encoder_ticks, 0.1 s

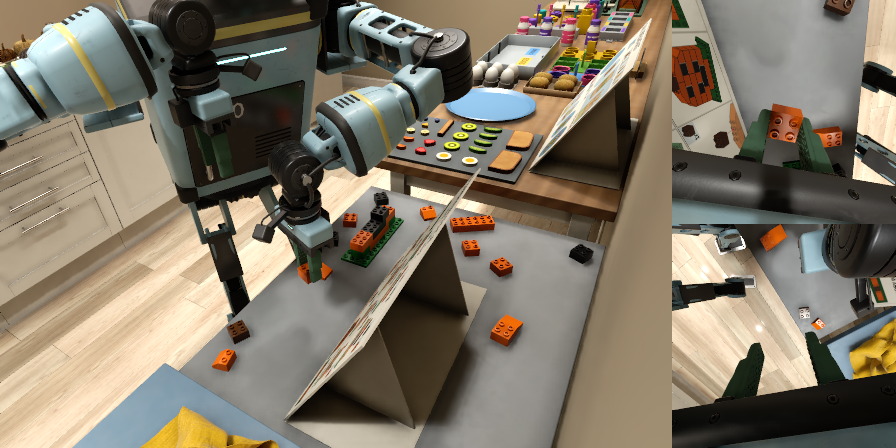R joints 120 36 -75 133 -73 100 -1, 318 -121 322, 0 0 -100, 99 17 0, 48. L joints 112 8 -107 100 86 -73 9, 403 -24 110, -1 0 -100, -99 -13 1, 31. Torso joints 433. Base. Camera 993 -243 652, -74 35 -58, 48 88 -8
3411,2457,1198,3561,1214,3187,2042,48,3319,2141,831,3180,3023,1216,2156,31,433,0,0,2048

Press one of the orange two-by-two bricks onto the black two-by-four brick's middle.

3415,2447,1199,3563,1217,3187,2054,48,3322,2148,831,3193,3021,1217,2161,1,433,-4,5,2063
